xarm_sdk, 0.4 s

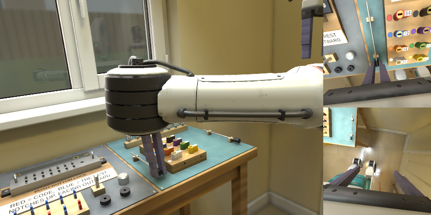R 304 -205 1145, 0 0 -100, 0 -100 0, 128. L 436 359 875, -20 0 -98, 1 -100 0, 15. Base. Camera -37 627 1174, 83 -52 -22, -55 -83 -9
right.set_servo_cartesian([303.8, -204.6, 1144.7, -180.0, 0.0, 0.0])
right.set_gripper_position(850)
left.set_servo_cartesian([435.8, 359.0, 874.8, 179.8, 11.8, 0.5])
left.set_gripper_position(97)
base.move(0.0, 0.0, 0.0)

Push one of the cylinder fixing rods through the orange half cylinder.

right.set_servo_cartesian([303.4, -204.6, 1145.1, -180.0, 0.0, 0.0])
left.set_servo_cartesian([398.4, 354.0, 919.9, 179.9, 11.8, 0.6])
left.set_gripper_position(0)
base.move(0.2, 0.0, 0.0)
